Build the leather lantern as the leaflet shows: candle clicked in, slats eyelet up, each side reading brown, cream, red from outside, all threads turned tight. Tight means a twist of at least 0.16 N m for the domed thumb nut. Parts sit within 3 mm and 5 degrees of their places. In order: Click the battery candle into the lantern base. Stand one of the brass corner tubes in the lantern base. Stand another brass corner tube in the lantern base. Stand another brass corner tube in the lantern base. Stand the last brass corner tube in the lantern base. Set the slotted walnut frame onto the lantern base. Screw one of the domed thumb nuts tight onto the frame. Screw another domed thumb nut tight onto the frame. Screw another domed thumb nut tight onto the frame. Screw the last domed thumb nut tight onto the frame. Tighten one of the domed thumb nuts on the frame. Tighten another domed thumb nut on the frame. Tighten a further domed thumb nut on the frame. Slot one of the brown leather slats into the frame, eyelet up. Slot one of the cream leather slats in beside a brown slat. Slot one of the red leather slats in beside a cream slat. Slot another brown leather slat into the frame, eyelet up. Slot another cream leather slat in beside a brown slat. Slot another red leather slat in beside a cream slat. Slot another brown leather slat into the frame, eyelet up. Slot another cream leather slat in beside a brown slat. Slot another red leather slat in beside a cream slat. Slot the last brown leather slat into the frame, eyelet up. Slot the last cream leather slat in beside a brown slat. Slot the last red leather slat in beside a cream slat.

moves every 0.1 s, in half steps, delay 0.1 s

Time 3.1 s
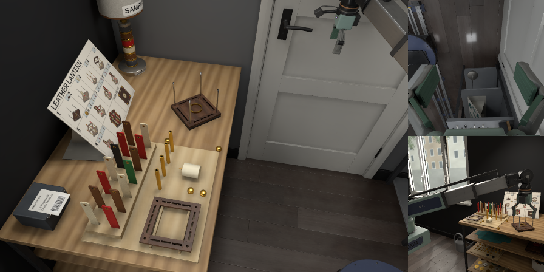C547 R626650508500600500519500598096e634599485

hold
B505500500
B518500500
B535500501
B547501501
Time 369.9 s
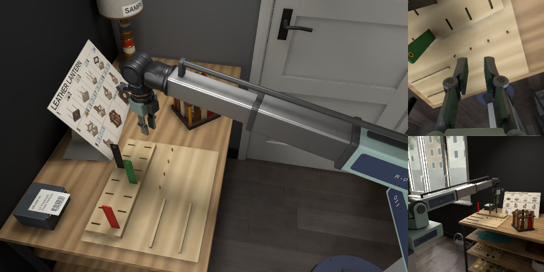C547 R457675420500600500555500584022e481620413

R451500358498474501500
R451500358500474500500
R451500358500474500500
R451498358500474500500
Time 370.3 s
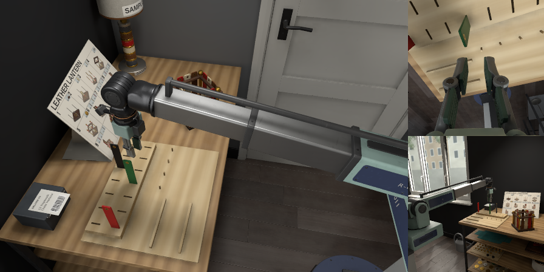C547 R448675395500600500540500592022e472620388

R451500358500474500500
R451502358500474500500
R453508361500474500500
R457530375498478501500
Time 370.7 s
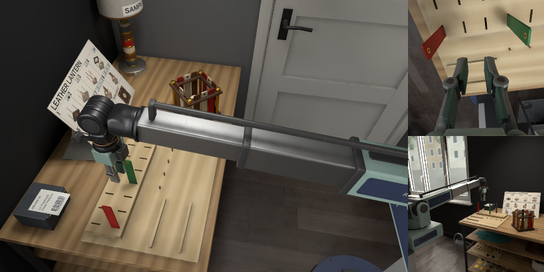C547 R441675375500600501528499596022e466620373

R465554394498482501500
R477570431497488499500
R489568464
R497548488
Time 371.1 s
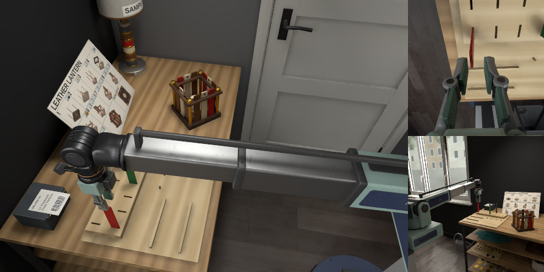C547 R435683359500600500519500598022e460626357

hold
hold
hold
hold
R502502499
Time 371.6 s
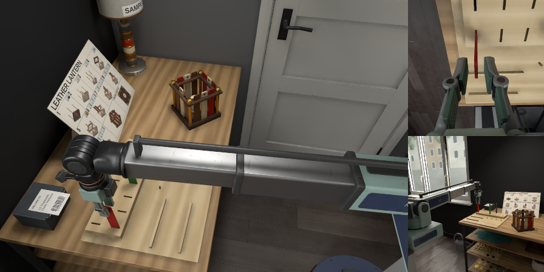C547 R435687358500600499518500598022e460631356

R504502500501500502478
hold
hold
hold
hold
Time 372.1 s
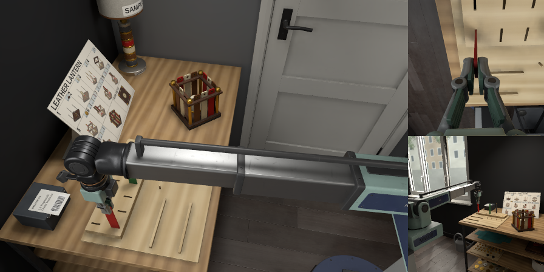C547 R435688358499600500518500598003e461632356

hold
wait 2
R500476500
R502450503
R511422524500504500500
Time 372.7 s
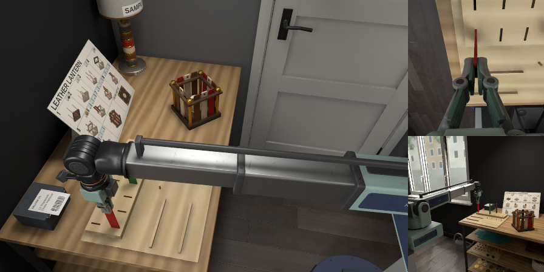C547 R435686358499600500518500598003e461631356

R521410551500510500500
R534420585502516499500
R542436609500522500500
R550454625499524498500
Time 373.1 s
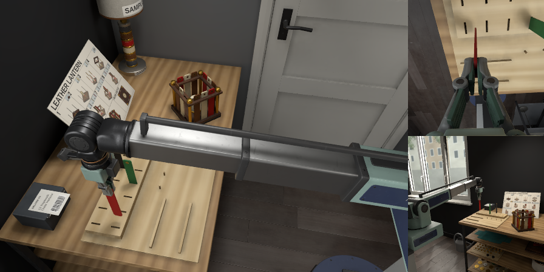C547 R439673366499600500523500597003e463620361

R551462631500526500500
R554466634500526500500
R554468634502526499500
R554470634502526499500
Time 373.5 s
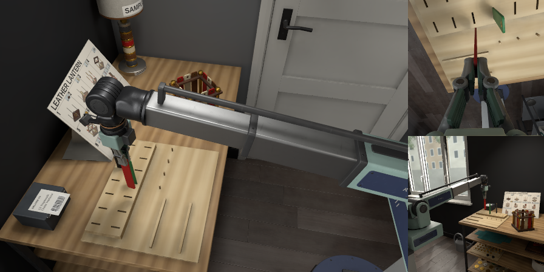C547 R447667387499600500537500593003e471614380

R554468634502526499500
R554468634500526500500
R554468634500526500500
R554470634500526500500
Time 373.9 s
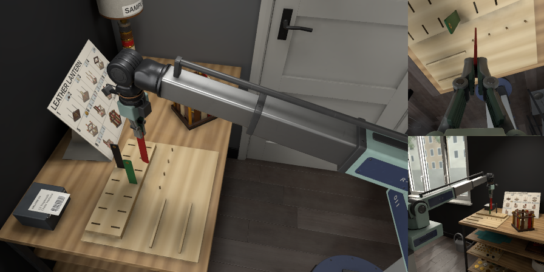C547 R457661412500600500552500586003e481608403

R554470634500526500500
R552468636502526499500
R552468636502526499500
R552468636502526499500
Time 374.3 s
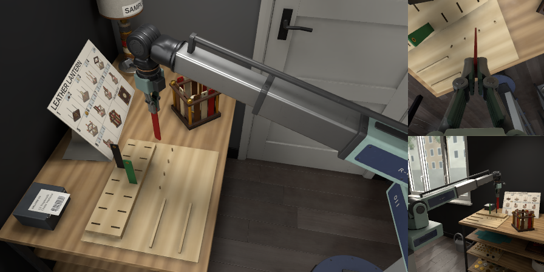C547 R466656433500600500564500577003e488604423

R554468634500526500500
R554468634500526500500
R554468634500526500500
R554468634501526502500
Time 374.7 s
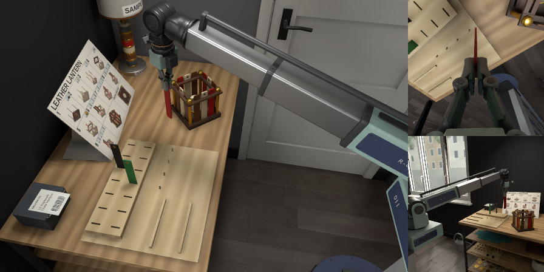C547 R473651452500600500573500568003e494600437

R553472633503526501500
R552484628502524499500
R546504615502522499500
R532528582
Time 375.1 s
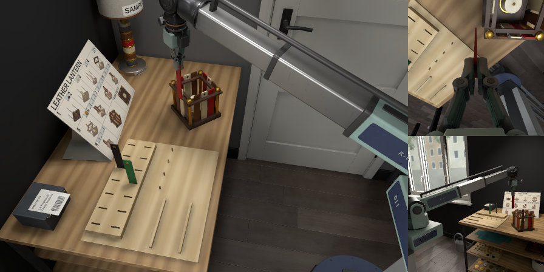C547 R482647473500600500582500558003e501596456

R517544544500508500500
R505538516
hold
hold
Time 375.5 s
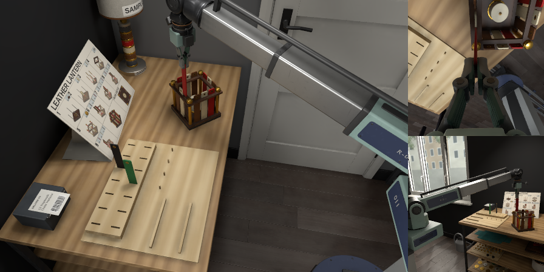C547 R485653481500600500585500553003e504600465

hold
hold
R501500494
R505500492
R505502492
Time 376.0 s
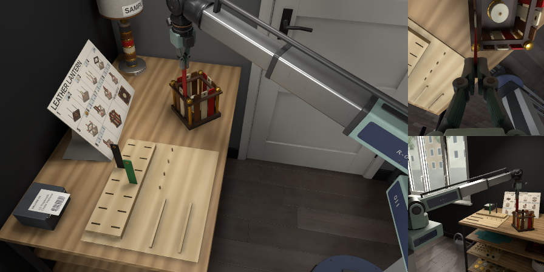C547 R485654481500600500585500553003e504601465

R504504495
R501514497
R499522498
R500520500
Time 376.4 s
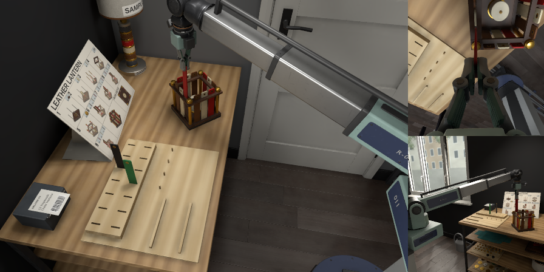C547 R486655480500600500585500553003e505602464

hold
hold
hold
R500526500
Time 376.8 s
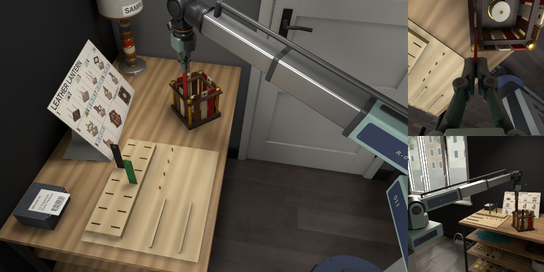C547 R486657480500600500585500553003e505604464

R500554500
R500592500
R500618500
R500624500
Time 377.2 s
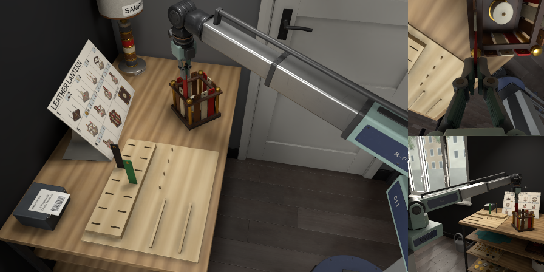C547 R486666480500600500585500553003e505610464

R500618500
R500594500
R500568500
R500540500
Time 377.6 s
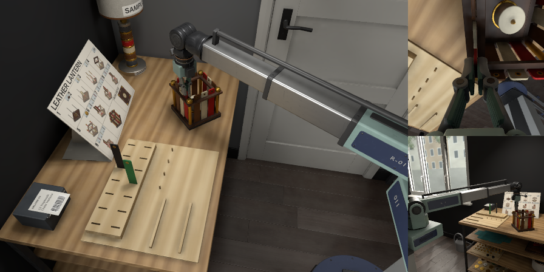C547 R486684480500600500585500553003e505627464

hold
hold
hold
R500504500500500500516
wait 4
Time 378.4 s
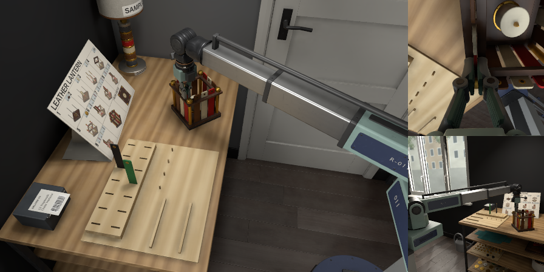C547 R486687480500600500585500553003e505631464

hold
hold
hold
hold
